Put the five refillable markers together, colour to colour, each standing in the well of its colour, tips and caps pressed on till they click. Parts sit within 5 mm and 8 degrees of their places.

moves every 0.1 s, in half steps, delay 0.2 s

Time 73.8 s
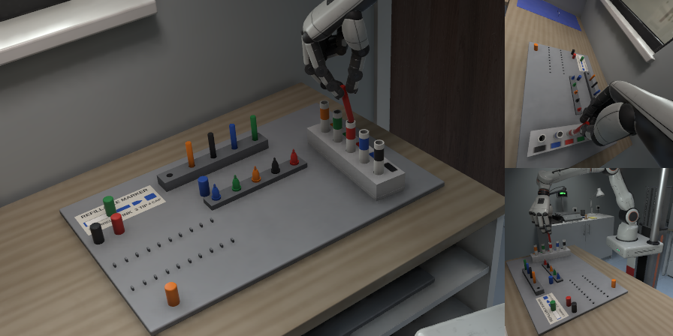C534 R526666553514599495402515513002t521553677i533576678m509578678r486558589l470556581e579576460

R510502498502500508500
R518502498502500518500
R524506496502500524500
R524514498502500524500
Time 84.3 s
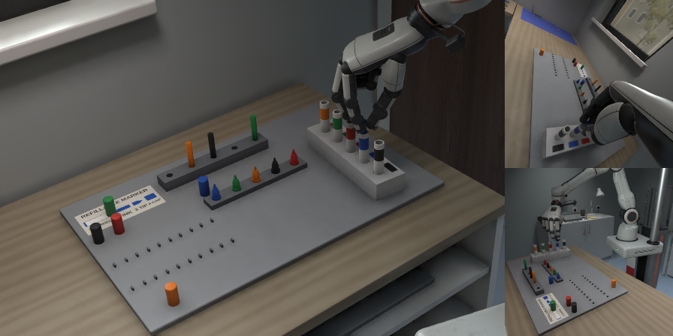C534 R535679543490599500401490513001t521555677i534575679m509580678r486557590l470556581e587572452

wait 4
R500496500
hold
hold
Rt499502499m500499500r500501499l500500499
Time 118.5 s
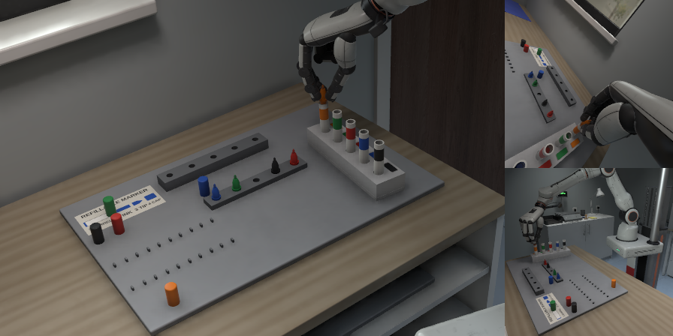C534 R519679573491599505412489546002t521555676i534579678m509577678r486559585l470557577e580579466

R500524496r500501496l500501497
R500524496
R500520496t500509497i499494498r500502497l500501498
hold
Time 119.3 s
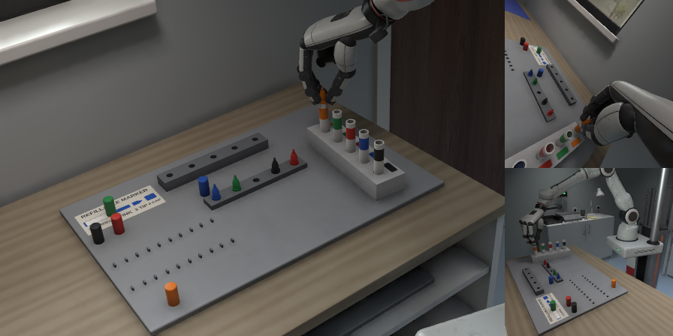C534 R519681573491599505412489546001t521556676i535579678m509577678r486561579l469559573e580580467

R500498498t500499500i500502500m500502500
R500496498t500498500i500502500m500503500
R500492498t500497500i500503500m500503500
R500474498t500491500i500508500m500511500r500498503l500500503
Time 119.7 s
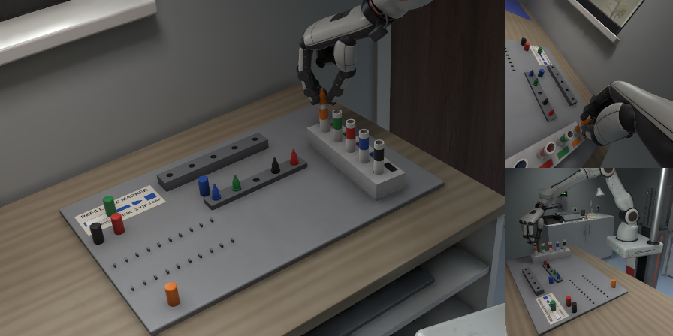C534 R519680573491599505412490546006t521554676i535582678m509579678r486560580l469559573e579580466

R498460496502500500500i499507500m500509500r500498509l501497507
R482468484i499503500l501498504
R463490467500500500500r500499504l501497505
R447514453498500498500r500500503l501498504
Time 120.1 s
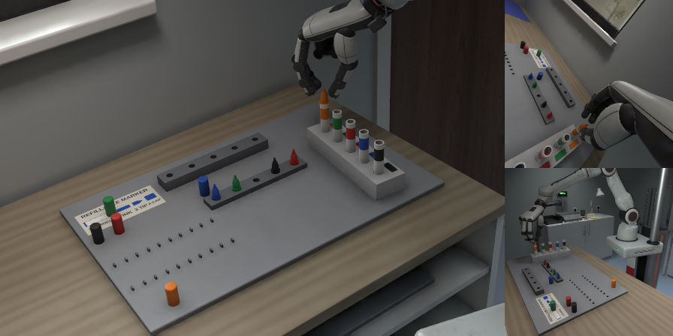C534 R517675571491599506412489546022t521545676i534589678m509589678r486558588l469557578e579578464

R439526445498500498500r500500503l501498504
R435534443498500498500l501500503
R437538445498500498500r500500503
R441544447l500501502
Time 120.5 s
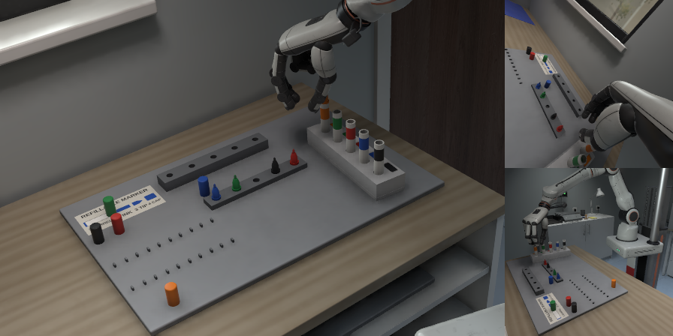C534 R502681559493600503412492546023t521545676i534588678m509589678r486557592l470555583e575577459

R447552451498498498500
R465554465
R482548480
R496526492
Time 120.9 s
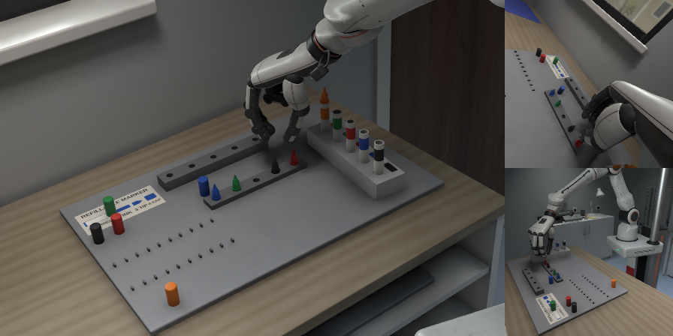C534 R493693550495600502411495545023t521545676i534588678m509589678r486557594l470555585e570578459

hold
hold
R502496498
hold
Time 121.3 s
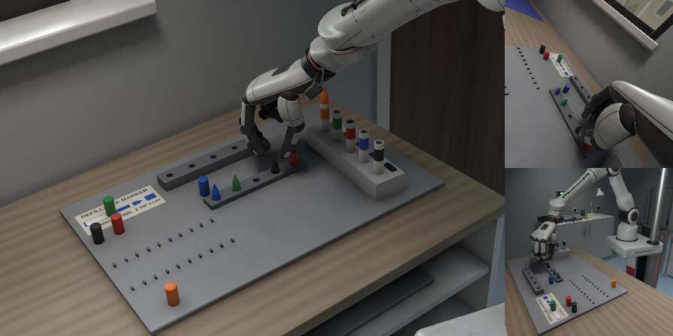C534 R492695550494600502411494545023t521545676i534588678m509589678r486557594l470555585e569578460

hold
R504512500500502500500
R506524502500502502500
R504532500
R502528500t500502500i500498500m500497500
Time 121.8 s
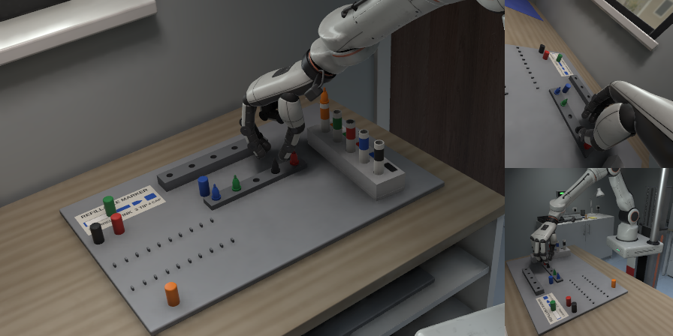C534 R492698550494600502412493546023t521545676i534588678m509589678r486557594l470555585e569579461

R502520498500500500500t500505500i500495500m500495500
R502512498m500495500
R502504498t500504500i500495500m500495500
R502502498t500504500i500495500m500495500
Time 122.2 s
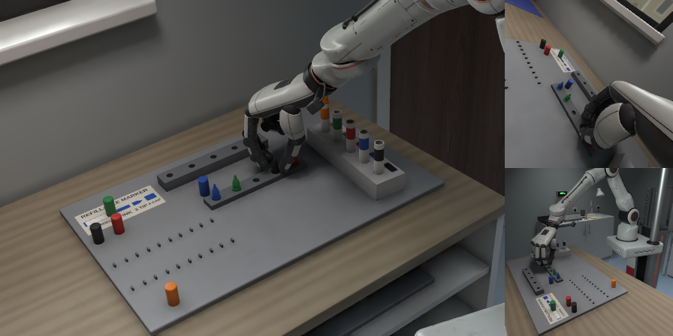C534 R492703550494600502412493546013t521549676i534584678m509584678r486557594l470555585e568581464

Rt500504500i500495500m500495500
Rt500504500i500495500m500495500
Rt500499500i500494500m500495500
Rt500502499i500499499m500499499
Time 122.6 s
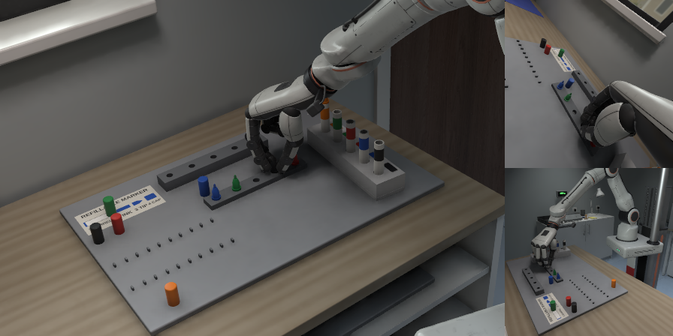C534 R492703550494600502412493546005t521552677i534578679m509578678r486557594l470555585e568581464

R502494498t501504499i499500499r500500498l500500498
R502470498r499500497l500500497
R506442498r499500496l500501497
R520420494500494500500t500503499i500498500
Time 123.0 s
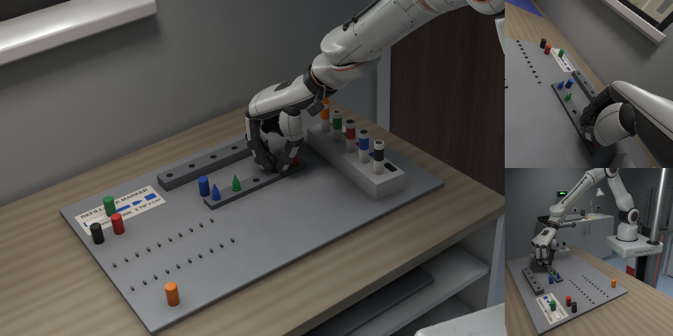C534 R492701550494600502411493546005t521552677i533579678m509578678r486557592l470556583e568580463

R540418487500486500500
R562430479498482500500
R580444473498482500500
R588458471498482500500
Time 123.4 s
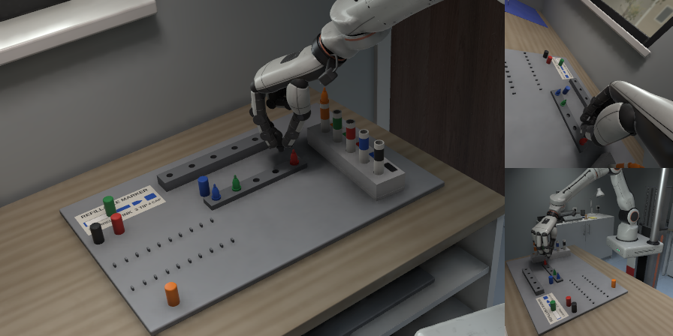C534 R500685547493600502408493539005t521553677i534578679m509579678r485557590l469556581e575575455

R590466469498482498500
R592472469498482498500
R590472469496482498500
R592474467496482498500
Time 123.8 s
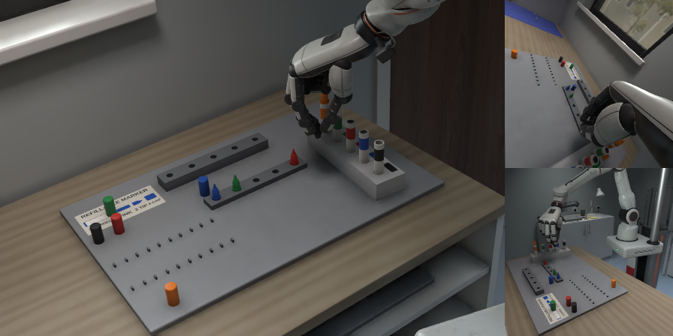C534 R518677541492600502404492526005t521553677i534578679m509579678r485557590l469556581e583570447

R588478469498482498500
R576488473498486498500
R560498479496492498500
R532502488
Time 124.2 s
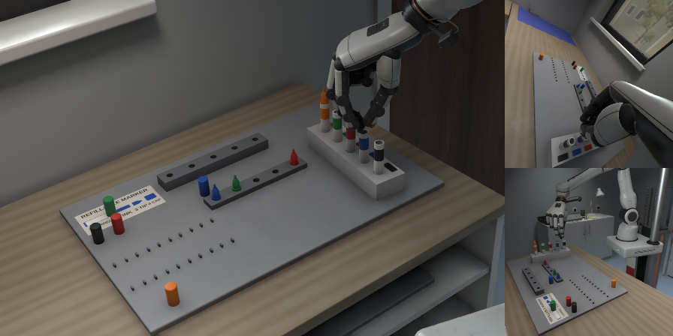C534 R537672534492600501401491514005t521553677i534578679m509579678r485557590l469556581e588568440

hold
hold
hold
hold
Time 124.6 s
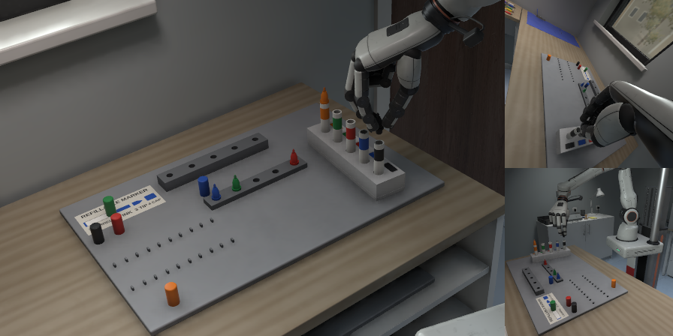C534 R540672533492600500401492513005t521553677i534578679m509579678r485557590l469556581e589568440

R504514502494498506500
R508526504490498512500
R508524504
R502514500
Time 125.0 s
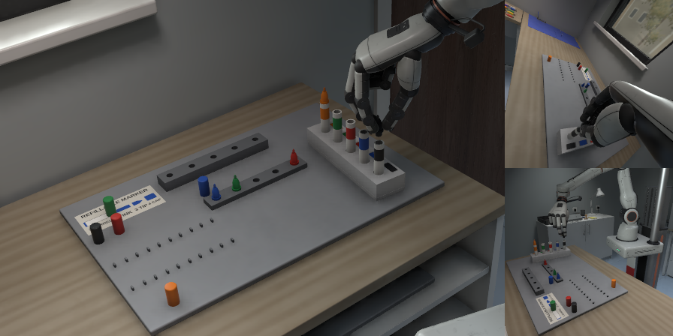C534 R540675533488599496401489513005t521553677i534578679m509579678r485557590l469556581e589569445

R500508498
R502506498
R502504498
hold
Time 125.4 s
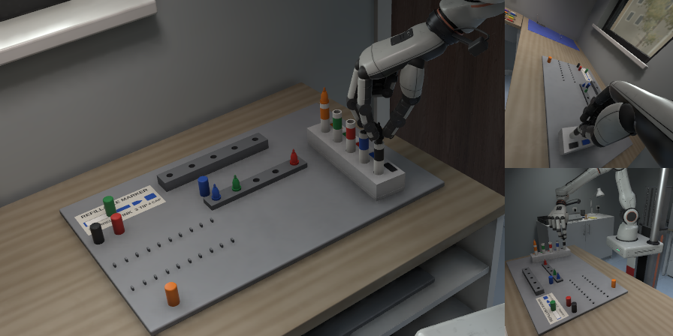C534 R540678533487599495402488513004t521553676i534578679m509579678r485557590l469556581e589570446

hold
hold
R502502500t501505498i499496498m500498499r500501498l501500498
R502506500t502509498i499494498m500496499r500501496l501501497
R500510498l501501497
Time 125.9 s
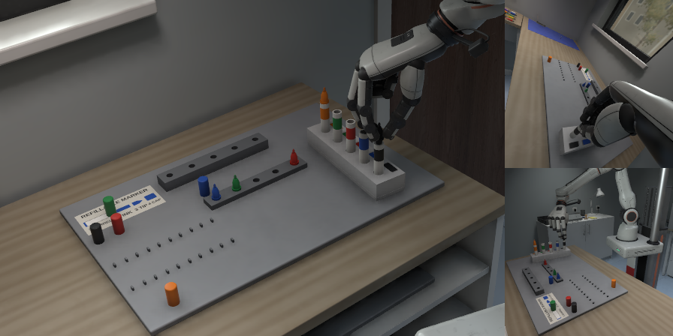C534 R540678533487599495402488513004t521553676i534578679m509579678r485557590l469556581e589570446

R500514498t501509498r500501496l501501497
R500518498i498495498m500496498r500501496l500501497
R502522498r500501496l500501497
R502524498
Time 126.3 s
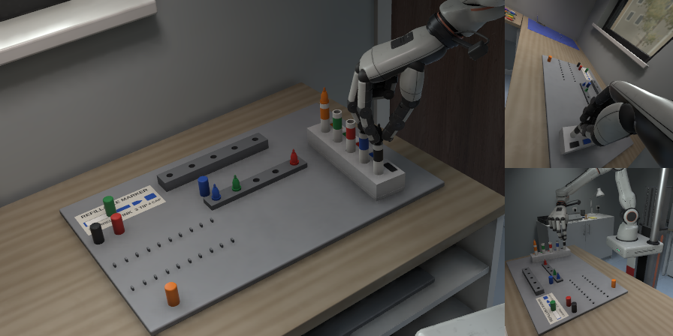C534 R540679533487599495402488513002t521555676i534578678m509578678r486558585l470558577e589570447

R502524496r500501497l500501497
hold
R500518496
R500518498498500500500i499495498r499502499
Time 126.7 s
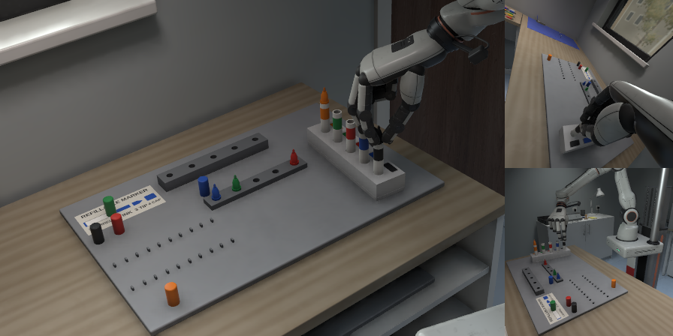C534 R541681534487599496402487513002t521555676i534578678m509578677r486559581l469559573e589570448

hold
R500518496t501506498i499496499m500497499
R500510496t500502500i499499500m500499500r500499500
R500502496t500499500i499500500m500501500r501499500
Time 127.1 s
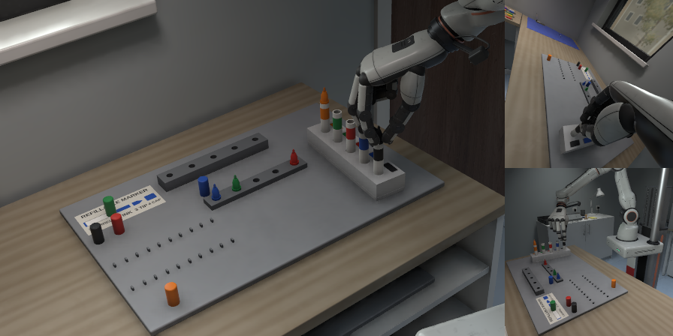C534 R541681534486599496402487513002t521555676i534578678m509578677r485561580l469560572e589570448

R500500496t500498500i500501500
R500498498t500498500i500502500m500502500
R500496498t500497500i500502500m500503500
R500490500t500494500i500506499m500506500r500499502l500499502
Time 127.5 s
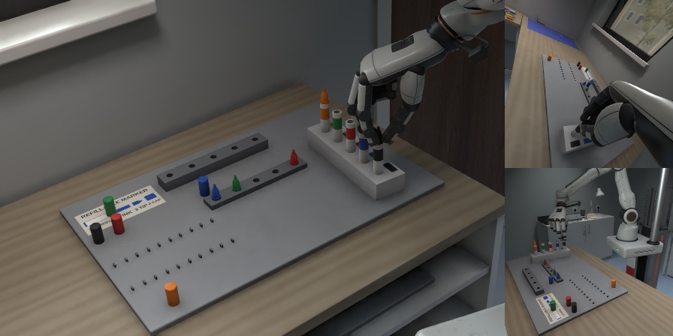C534 R540680533487599495402487513005t521554676i534580678m509579678r486560580l469560572e589570448

R500466500502500500500t500491500i500508499m500508500r500496504
R496444502t500494500r499498508l501497507
R474442502502504498500l501499504
R448458501500508498500r500500504l501498507
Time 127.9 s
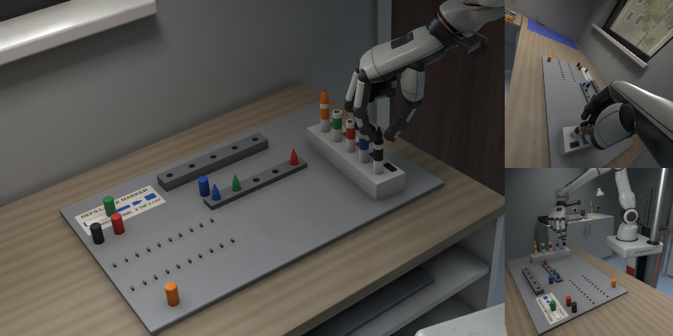C534 R540676534487599496402487513020t521546676i534587677m509587678r486557583l468558574e589569444

R418486501502512498500r500500503l501499506
R400512504502516498500r500500503l501498504
R394528504502516498500r500500503l501500502
R394532504502514498500r500500503l500500501
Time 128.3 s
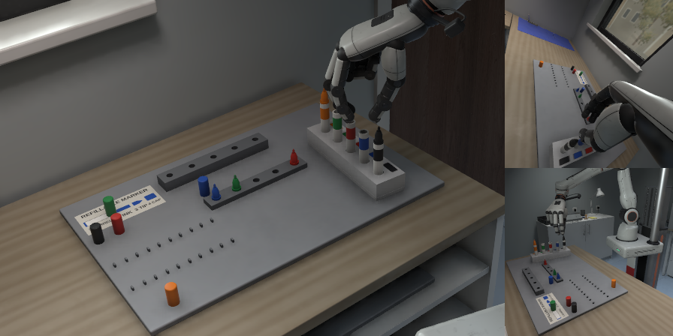C534 R527669535489599497403490520023t521545676i534589677m509589678r486557590l470556583e586569442

R396534502504514498500r500500503
R396534504504516500500
R394534504504516500500
R396534504506516500500
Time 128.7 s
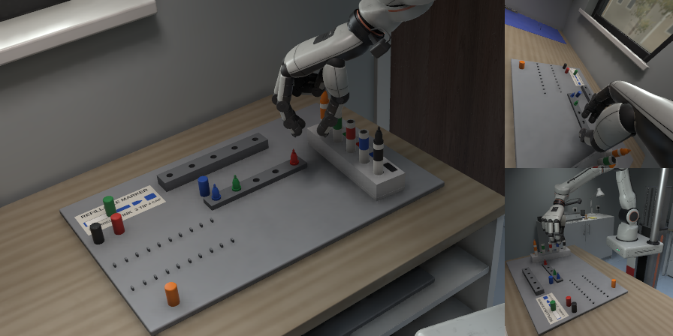C534 R501678536492600498406493532023t521545676i534589677m509589678r486557594l469555584e578571447

R400540502506516500500
R408548501504514500500
R432556501504510500500
R460554501504508502500
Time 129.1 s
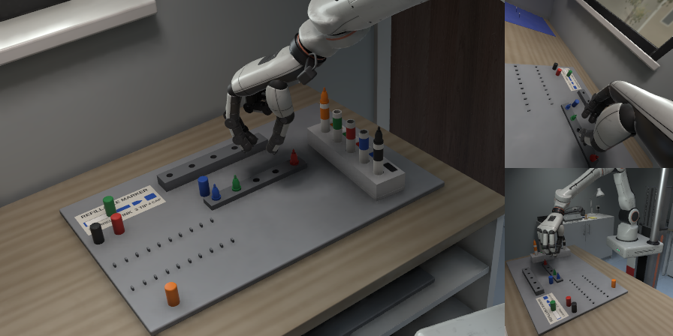C534 R479687538495600500410495542023t521545676i534589677m509589678r486557594l469555584e567576453

R484532500
hold
hold
R504498500
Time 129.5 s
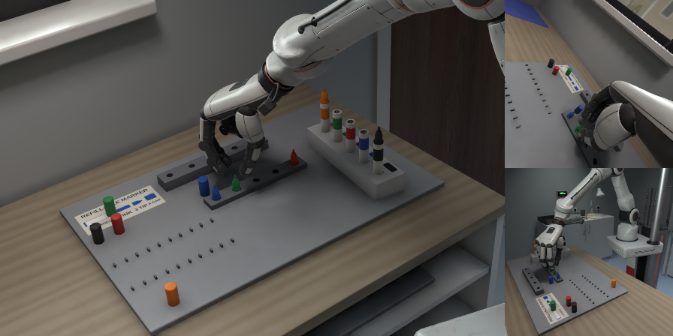C534 R473695538495600502411495546023t521545676i534589677m509589678r486557594l469555584e563579456

hold
hold
hold
R504498500
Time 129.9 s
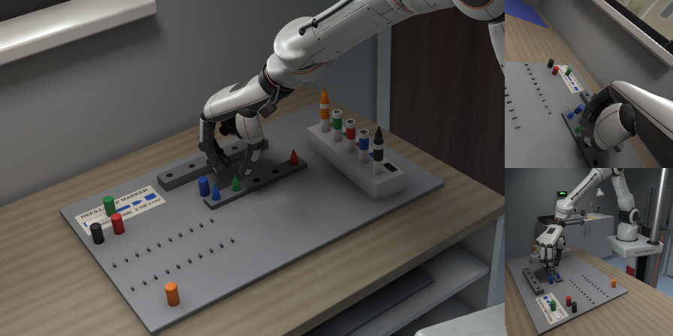C534 R473695538495600502411494545023t521545676i534589677m509589678r486557594l469555584e563579456

hold
hold
hold
R504510496
R504522496
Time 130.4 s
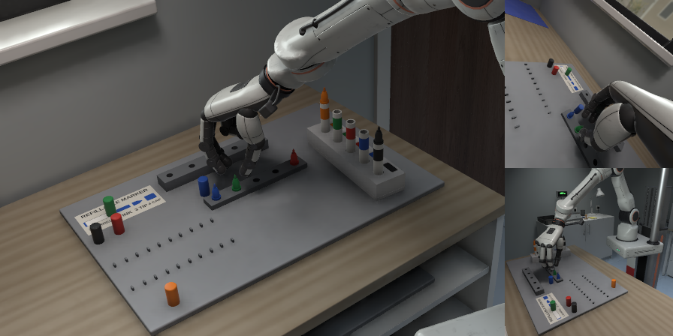C534 R474695538495600502411494546023t521545676i534589677m509589678r486557594l469555584e563579457

R504530496
R504526498t500501500i500499500m500498500
R504520498500502502500t500503500i500497500m500495500
R502512498
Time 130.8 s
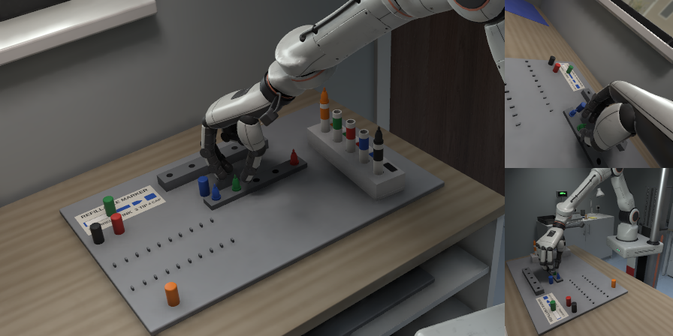C534 R474700538495600502411494545023t521545676i534589677m509589678r486557594l469555584e561580458

R502504498t500503500i500497500m500495500
R502500498t500503500i500497500m500495500
Ri500497500m500495500
Rt500503501i500496501m500495500
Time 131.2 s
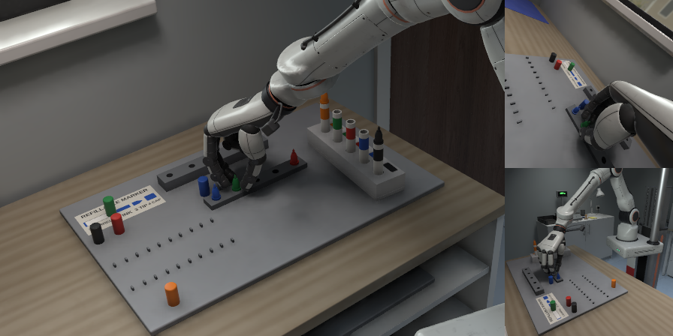C534 R474703538494600502412494546015t521548676i534586678m509583678r486557594l469555584e561581459

Rt500503501m500495500
Rt500504500i500495500m500495500
Rt500501500i500493500m500499500
hold
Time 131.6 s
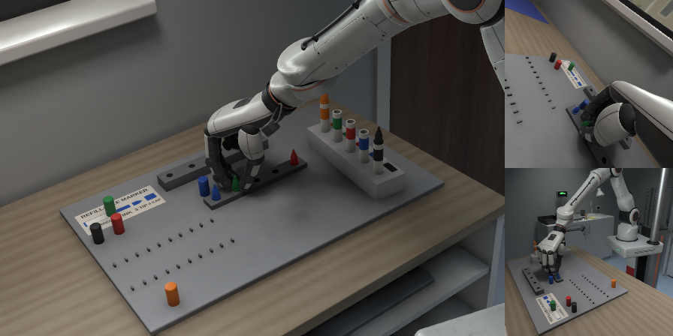C534 R474703538494600502412494546007t521551677i534581679m509577678r486557594l469555584e561581459

R504484498t500503499i499499499m500498499
R504456498t500505499i499500499m500497499r500500498l501500499
R516430504500494500500r500501497l501501497
R534416513500484500500r500501496
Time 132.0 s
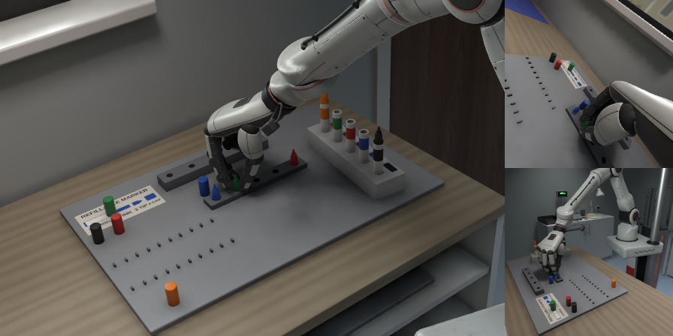C534 R474699538494600502412493546004t521552677i534578678m509576678r486557593l470555584e562579457

R556420527500476500500i500498499
R575436537500474500500
R587454543498474498500
R593464545498474498500
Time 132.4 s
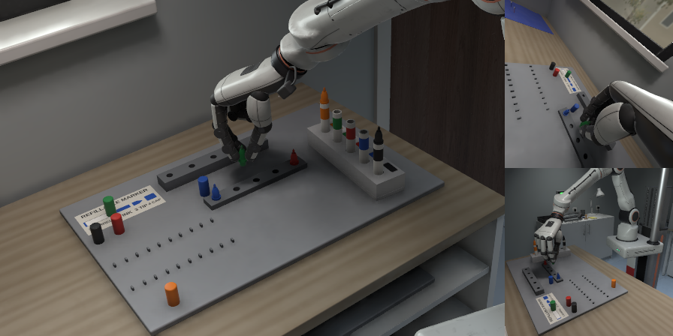C534 R484683543493600503406492532004t521552677i534578678m509576679r486558590l470556581e570576456

R595470547498474500500
R597470547498472500500
R597472547498472498500
R595476547498474498500
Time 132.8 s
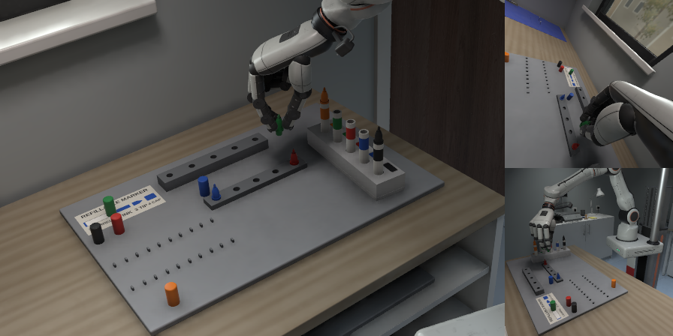C534 R501677551492600501402492515004t521552677i534578678m509576679r486558590l470556581e576578462

R589482543498478498500
R573494535498484498500
R546500521498492498500
R522502510
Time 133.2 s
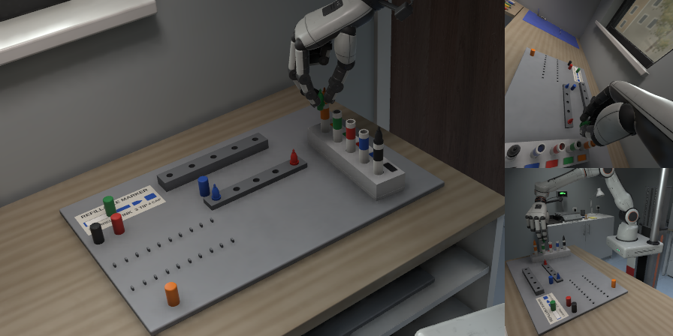C534 R520672560492600500400492498004t521552677i534578678m509576679r486558590l470556581e580582470

hold
hold
hold
hold
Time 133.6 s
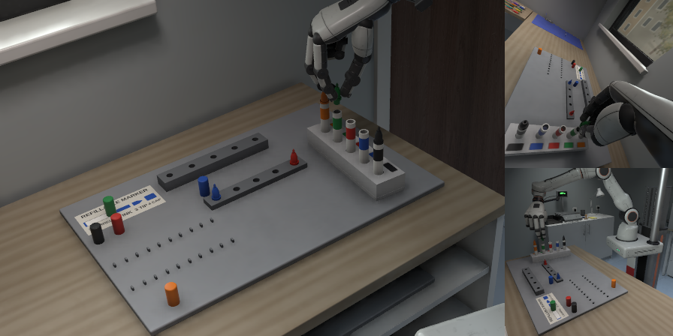C534 R524672563493600499400493496004t521552677i534578678m509576679r486558590l470556581e581583472

hold
R500498496
hold
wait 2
R500512500506498496500
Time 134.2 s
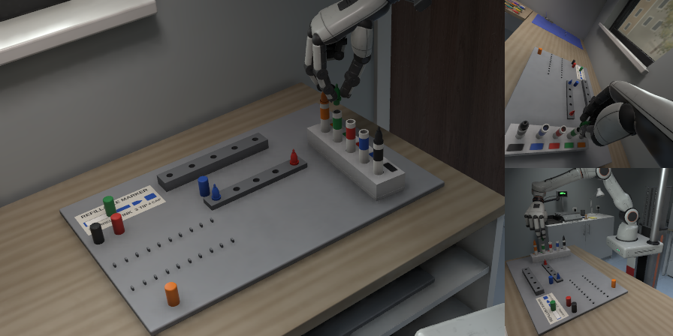C534 R524672562493600499400493496004t521552677i534578678m509576679r486558590l470556581e581583472

R498524500512498494500
R498522498510500496500
R500512498
R502506498
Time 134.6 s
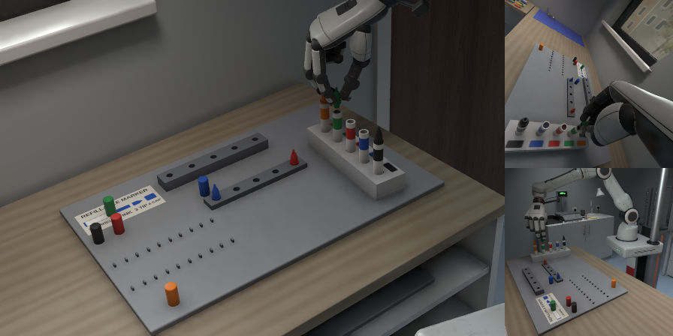C534 R524676563496600504400496495004t521552677i534578678m509576679r486558590l470556581e580582471

R502506498
hold
hold
hold
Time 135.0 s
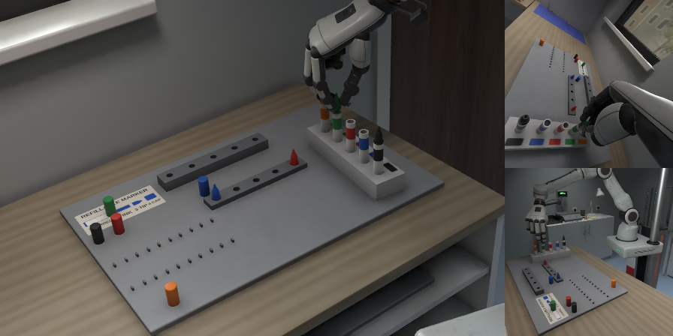C534 R524677563496600505400497495004t521552677i534578678m509576678r486558590l470556581e580582471

R500504498t501507498i499497499m500496498r500500498l500500498
R500506498t501511496i499496498m500494497r500500496l500501497
R502510498t501511496l501501497
R502514498i499495499r500501496l501501497
R502518498r500501496l500501497
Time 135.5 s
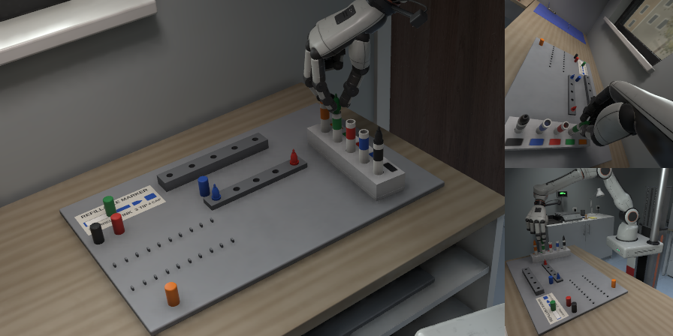C534 R524678563496600505400496495002t522554676i534578678m509575678r486558587l470557578e580582471

R502522498r499501496l500501497
R502524496i498494498r499501496l500501497
R502522496
R502518498i498494498r500502498l500501498
